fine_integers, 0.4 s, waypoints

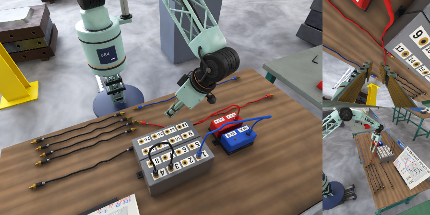R 860 139 99, -41 -24 -88, 53 -85 -1, 30. Base. Camera 1355 -116 721, -63 26 -73, 41 91 -3
85977,13931,9913,28188,8117,-7112,2959,0,0,0

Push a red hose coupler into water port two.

82404,4680,6351,24552,11639,-8686,2959,-8,-3,1
